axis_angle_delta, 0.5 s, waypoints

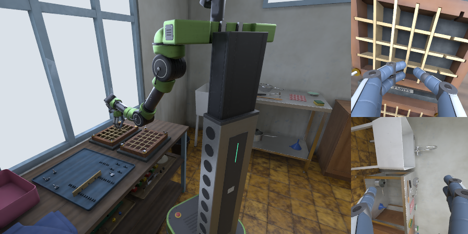R 433 -609 306, 65 -71 -28, 19 -21 96, 126, tips 0 -75 146, 12 74 147, -12 74 147. L 644 368 96, -5 8 -100, 61 -79 -10, 14, tips 0 16 145, 12 -15 147, -12 -15 146. Base. Camera -654 619 721, 79 -46 -40, -51 -86 -1

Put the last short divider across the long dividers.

right position: -0.1 0.0 0.0; index: 0.0 0.0 0.0; middle: 0.0 0.0 0.0
left position: -18.0 11.7 0.4; rotation: -0.06 -0.05 1.00 37.2; gripper: 1.4; thumb: 0.0 0.0 0.0; index: 0.0 0.0 -0.1; middle: 0.0 0.0 0.0
base: 0.0 0.0 0.0
